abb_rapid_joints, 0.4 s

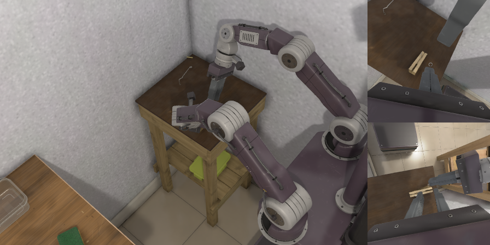R joints -1 46 60 26 77 -8, 536 -68 914, -2 43 -90, -4 90 43, 29. L joints -5 45 88 52 48 79, 522 -10 835, 12 -60 -79, -94 -32 10, 0. Torso joints 541. Camera -143 733 2053, 47 -43 -77, -74 -66 -8
T_ROB_R: MoveAbsJ [-0.8,45.5,59.7,26.4,76.9,-8.5], vmax, fine, tool0;
T_ROB_R: g_MoveTo 28.9;
T_ROB_L: MoveAbsJ [-5.3,44.6,88.3,52.2,48.3,79.5], vmax, fine, tool0;
T_ROB_L: g_MoveTo 0.0;
Set_torso [541.3];

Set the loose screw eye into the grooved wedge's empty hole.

T_ROB_R: MoveAbsJ [-2.6,48.2,58.8,30.0,74.9,-8.6], vmax, fine, tool0;
T_ROB_R: g_MoveTo 20.9;
T_ROB_L: MoveAbsJ [2.2,52.8,81.2,62.5,62.3,58.0], vmax, fine, tool0;
